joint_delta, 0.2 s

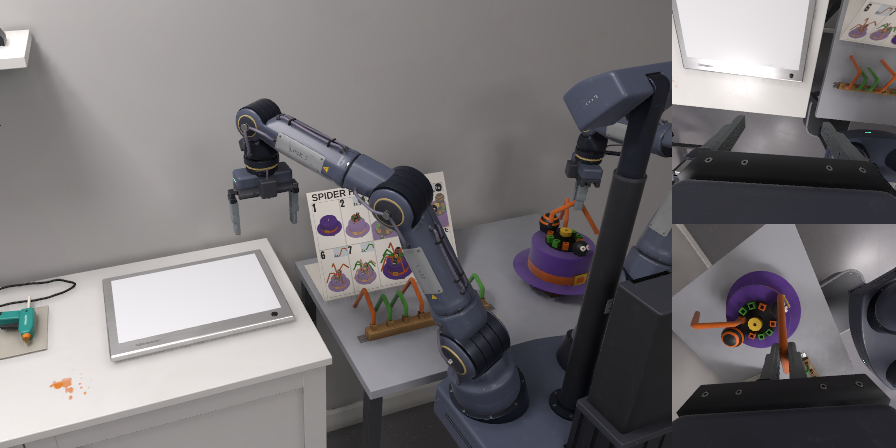R joints 25 -2 24 99 -18 82 118, 364 -299 293, 1 2 -100, -90 44 0, 11. L joints 14 15 -22 47 -11 107 -39, 380 520 403, 0 0 -100, 0 -100 0, 110. Torso joints 464. Base. Camera -728 816 1048, 80 -33 -50, -38 -93 0

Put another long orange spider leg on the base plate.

R555484439480501499572489 B500500500
